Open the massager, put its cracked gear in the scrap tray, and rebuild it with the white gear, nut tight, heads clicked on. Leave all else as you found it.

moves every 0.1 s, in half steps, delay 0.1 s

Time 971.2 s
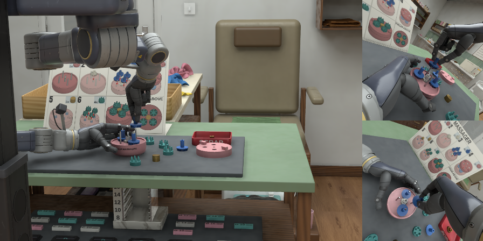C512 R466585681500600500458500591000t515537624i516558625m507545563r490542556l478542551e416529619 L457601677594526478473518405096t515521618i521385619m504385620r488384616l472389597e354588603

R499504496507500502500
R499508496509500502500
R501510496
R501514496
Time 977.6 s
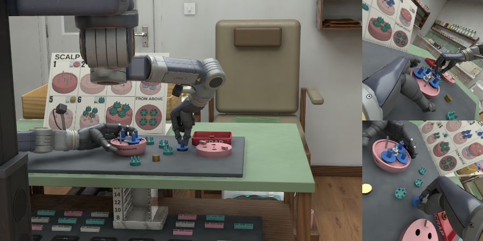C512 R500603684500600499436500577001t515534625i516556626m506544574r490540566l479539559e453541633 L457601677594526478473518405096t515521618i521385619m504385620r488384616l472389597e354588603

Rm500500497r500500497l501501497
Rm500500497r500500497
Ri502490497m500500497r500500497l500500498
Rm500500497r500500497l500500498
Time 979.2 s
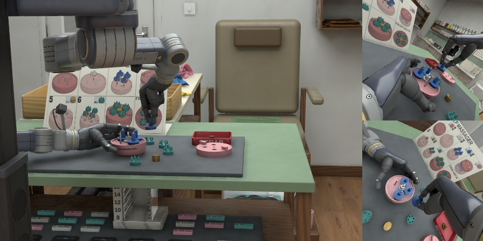C512 R475584678501600500448500585000t515535624i517556626m507545563r490542556l478541551e424532624 L457601677594526478473518405096t515521618i521385619m504385620r488384616l472389597e354588603

R418492476498510501500e431490443
R436504481500510500500e447500449
R459512487500510500500e466506462
R481512493
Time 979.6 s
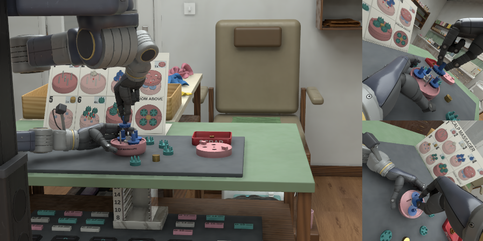C512 R458583673501600500455500589000t515535624i517556626m507545563r489542556l478541551e408531612 L457601677594525478473518405096t515521618i521385619m504385620r488384616l472389597e354588603

R497506497499502502500
R501500498
R499498498500500500500
hold
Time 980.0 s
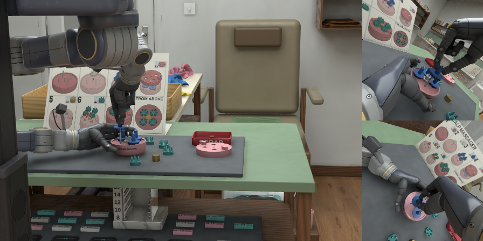C512 R455584673500600499458501591000t515535624i517556626m507545563r489542556l478541551e406531609 L457601677594526478473518405096t515521618i521385619m504385620r488384616l472389597e354588603

R501498498502500499500
R501502498504500501500
R501506498507500502500
R501508498507500502500
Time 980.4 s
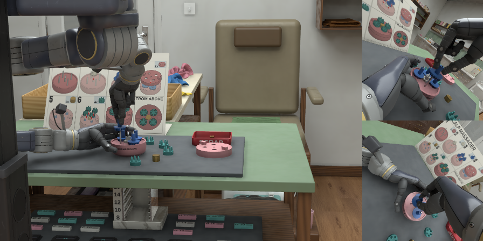C512 R455585673500600501458499591000t515535624i517556626m507545563r489542556l478541551e406531609 L457601677594526478473518405096t515521618i521385619m504385620r488384616l472389597e354588603

R501512498
R501520498
R499526498
R501528498
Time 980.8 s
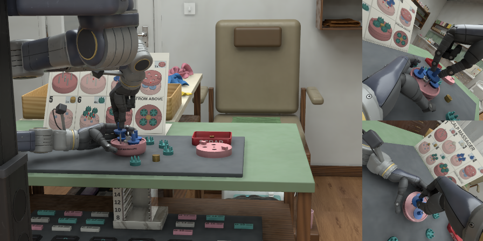C512 R455588673499600503458496590000t515535624i517556626m507545563r489542556l478541551e406533608 L457601677594526478473518405096t515521618i521385619m504385620r488384616l472389597e354588603

R499526498500498500500e507510504
R501518498500484500500e515508514
R499508498500470500500e524508524
R499504498500464500500
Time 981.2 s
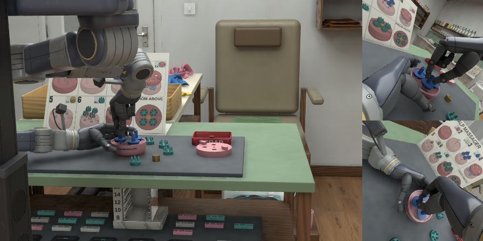C512 R455593673499600503453497588000t515535624i517556626m507545563r489542556l478541551e408536609 L457601677594526478473518405096t515521618i521385619m504385620r488384616l472389597e354588603

R499504498500464500500
R501502498500464500500
R501502498501464502500
R499502498501468502500
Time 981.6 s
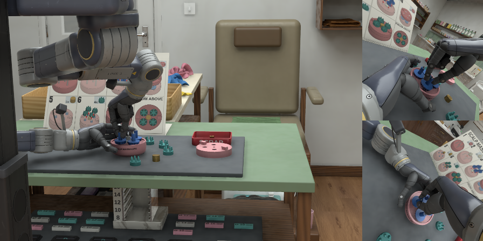C512 R455594673498600503431497572000t515535624i517556626m507545563r489542556l478541551e414539614 L457601677594526478473518405096t515521618i521385619m504385620r488384616l472389597e354588603

R499502498500474500500e522502517
R501502498500484500500t503509497i501491497r500501499
hold
hold
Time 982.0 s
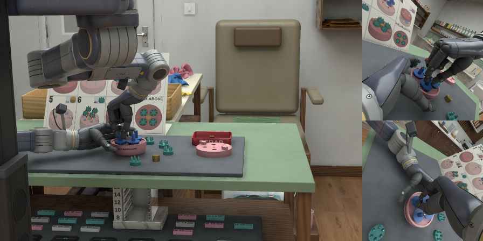C512 R455595673497600502418496557000t516535624i517556626m507545563r489542556l478541551e418540618 L457601677594526478473518405096t515521618i521385619m504385620r488384616l472389597e354588603

Rt502507498i501493498
Rt500502499i500498499
Rt500499500i500501500
Rt500498500i500502500
Rt500497500i500503500
Rt500496500i500504500
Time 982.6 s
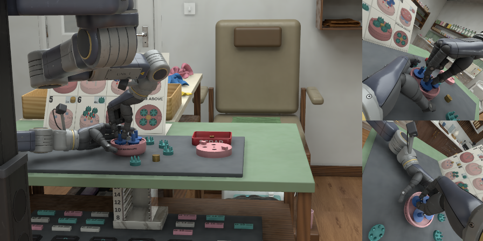C512 R455595673497600502418496557003t516533624i516558626m507545563r490543556l478541551e418540618 L457601677594526478473518405096t515521618i521385619m504385620r488384616l472389597e354588603

Rt500494500i499508499m500500502r500500503l500499504
Rt500497500i499506499m500499507r500499504l500499503
Rt499498500m500499505r500498507l501498506
Rt499500500r500499504l501499503
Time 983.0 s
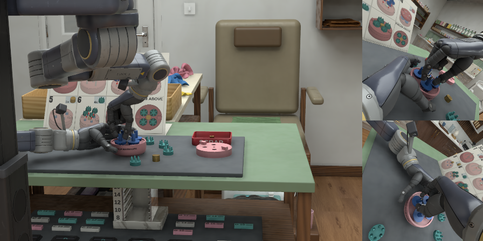C512 R455595673497600502418496557011t516528624i516565625m507544567r490542559l478540554e418540618 L457601677594526478473518405096t515521618i521385619m504385620r488384616l472389597e354588603

R499494498m500499504
R499472498r500500502l500500502
R501446498t500499500i500501500
R509428495502502499500m500500502r500500502e502466512
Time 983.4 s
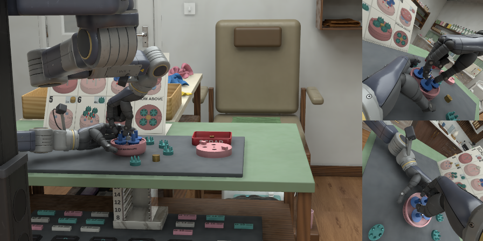C512 R455591673497600502418496557011t515528624i515566625m507542572r490541563l478539557e418539618 L457601677594526478473518405096t515521618i521385619m504385620r488384616l472389597e354588603

R524422495502504501500r500500502l501500502e510458520
R548426494501506504500m500501502e530462531
R575438492501506504500r500499501e550442543
R593456489503506503500r500499501e564422548
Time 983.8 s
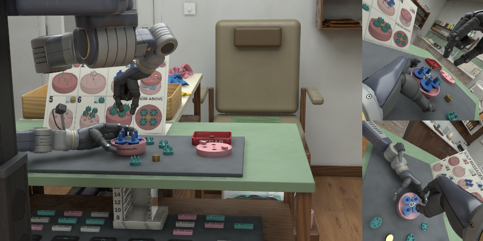C512 R463575672496600504420495560013t515527624i516567625m507543573r490541565l479539559e421531622 L457601677594525478473518405096t515521618i521385619m504385620r488384616l472389597e354588603

R601472489503504503500e582426544
R603488488503504503500e593432539
R603502488503506503500e599440531
R603510488502506501500e605454523
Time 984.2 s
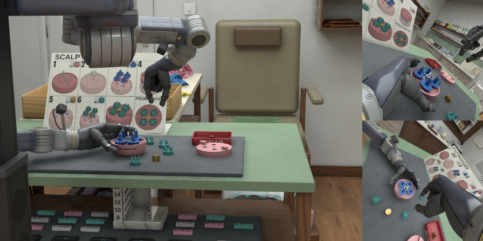C512 R485570670493600507423490563013t515527624i516567625m507543574r490540566l479539560e437515632 L457601677594526478473518405096t515521618i521385619m504385620r488384616l472389597e354588603

R603518490502506501500e605480517
R602526491502506501500e600514512
R597536490502506501500e598530506
R591544490503506503500e594538499
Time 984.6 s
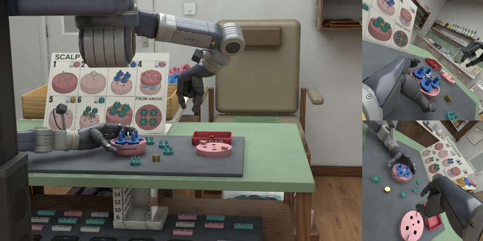C512 R508575668492599508426488566013t515527624i516567625m507543574r490540566l479539560e460511636 L457601677594526478473518405096t515521618i521385619m504385620r488384616l472389597e354588603

R586552489503506503500e591538492
R576564490503504503500
R562572492504504501500
R540566494504506501500
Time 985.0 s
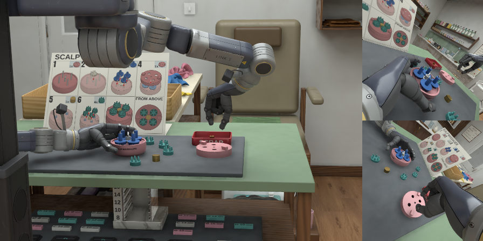C512 R526589667489599510428485568013t515527624i516567625m507543574r490540566l479539560e481519634 L457601677594526478473518405096t515521618i521385619m504385620r488384616l472389597e354588603

R518552497502506501500
R503528497502504501500
hold
R498498499
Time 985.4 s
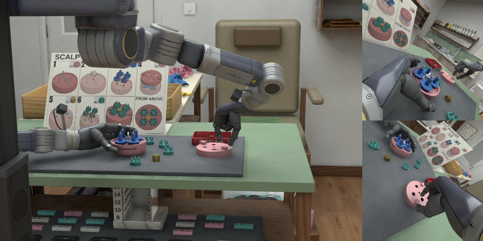C512 R530598666488598513431482570013t515527624i516567625m507543574r490540566l479539560e488527632 L457601677594526478473518405096t515521618i521385619m504385620r488384616l472389597e354588603

hold
R499500498
R498510501
R497518503
R498520501e507506496
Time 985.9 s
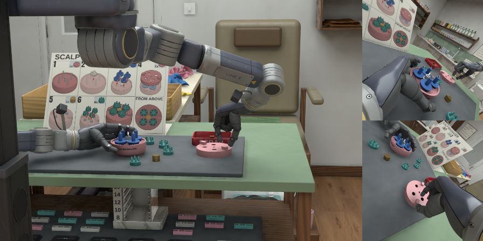C512 R530599667488598513431482570013t515527624i516567625m507543574r490540566l479539560e488528631 L457601677594526478473518405096t515521618i521385619m504385620r488384616l472389597e354588603

R499516498
R498506499
hold
Rt500504500i500497500
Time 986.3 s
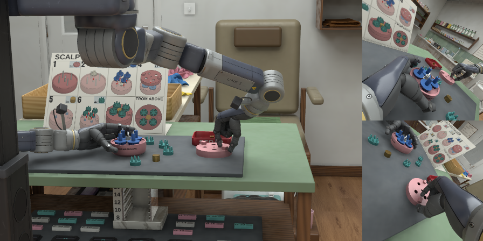C512 R530603667488598513431482570013t515527624i516567625m507543574r490540566l479539560e489529631 L458601677594526478473518405096t515521618i521385619m504385620r488384616l472389597e354588603

hold
Rt500504500i500496500
Rt500504500i500496500
Rt500504500i500496500
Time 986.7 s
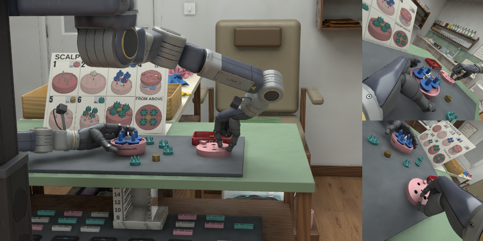C512 R530603667488598513431482570008t515531624i516564625m507543574r490540566l479539560e489529631 L457601677594526478473518405096t515521618i521385619m504385620r488384616l472389597e354588603

Rt500504500i500496500
Rt500501500i500499500
Rt501505498i501494498m499500499r500500499l500500499
Rt501511496i502489496m500500497r500500497l500500497
Rt501514495i502487495
Rm500500497r500500497
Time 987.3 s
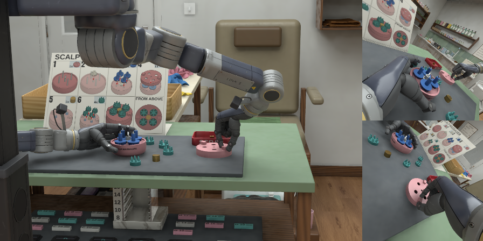C512 R530603667488598513431482570004t515533624i516560625m506544573r490540565l479539559e489529631 L457601677594526478473518405096t515521618i521385619m504385620r488384616l472389597e354588603

Ri502488496m500500497r500500497l501501498
Rm500500497l501501498
Rm500500497r500500497l501501498
Rm500500497r500501497l500500498
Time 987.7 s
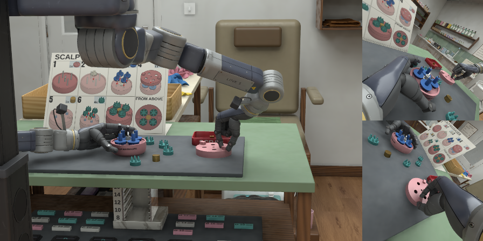C512 R530603667488598513431482570003t515534624i516560625m507544569r490540561l479540555e489529631 L457601677594526478473518405096t515521618i521385619m504385620r488384616l472389597e354588603

hold
Rm500500497r500501497l500500498
hold
Rt502512496m500500497r500501498l500501498
R495496497
hold
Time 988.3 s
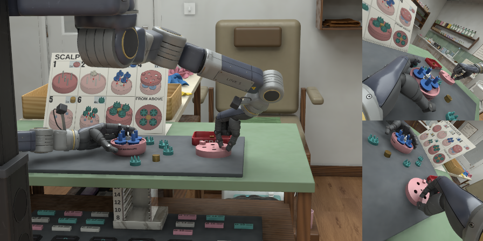C512 R530603667488598513431482570003t515534624i516560625m507544564r490542557l478541552e489529631 L457601677594526478473518405096t515521618i521385619m504385620r488384616l472389597e354588603

R498496499m500501499r500501499l500501499
hold
R499494498
R498486499
R492470500500496500500
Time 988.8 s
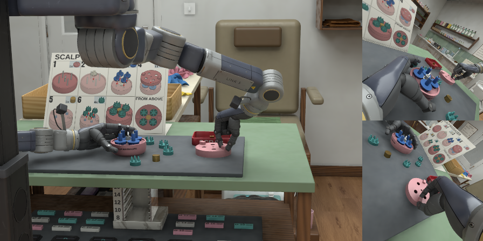C512 R530603667488598513431482570003t515534624i516560625m507545563r490543556l478542551e489529631 L457601677594526478473518405096t515521618i521385619m504385620r488384616l472389597e354588603

R482448501500486500500
R470434503500480500500
R454436505500480500500e466464512
R442442507498480501500
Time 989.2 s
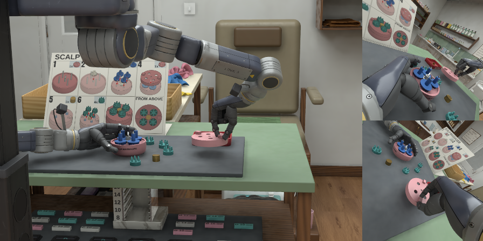C512 R527593668487598512425482564003t515534624i516560625m507545563r490543556l478542551e486524633 L458601677594526478473518405096t515521618i521385619m504385620r488384616l472389597e354588603

R435448507498480501500
R431454508500480500500
R429458508500480500500e448470507
R427464507500480500500e453456504
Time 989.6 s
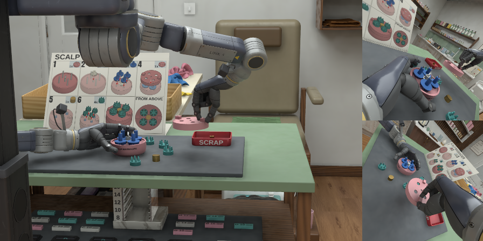C512 R513582670486599509416483552003t515534624i516560625m507545563r490543556l478542551e475518635 L457601677594526478473518405096t515521618i521385619m504385620r488384616l472389597e354588603

R425468508500480500500e458448500
R423472508500478500500e459448496
R421476509500478500500e458456494
R421484509498480501500e458470494
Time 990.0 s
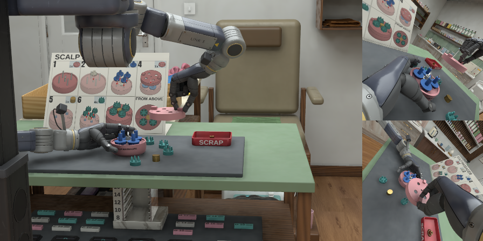C512 R497575672485599507409483538003t515534624i516560625m507545563r490543556l478542551e464507635 L457601677594526478473518405096t515521618i521385619m504385620r488384616l472389597e354588603

R419492509498480501500e455486495
R421506509501480502500e453502495
R425524508501480502500e460516497
R442540507500480500500e478526502
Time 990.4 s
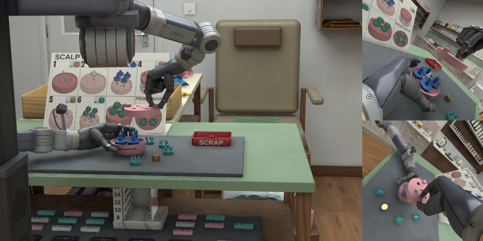C512 R480574674484599504404483524003t515534624i516560625m507545563r490543556l478542551e453503634 L457601677594526478473518405096t515521618i521385619m504385620r488384616l472389597e354588603

R464550506500480500500
R485548505501484502500
R496536501
R499522498
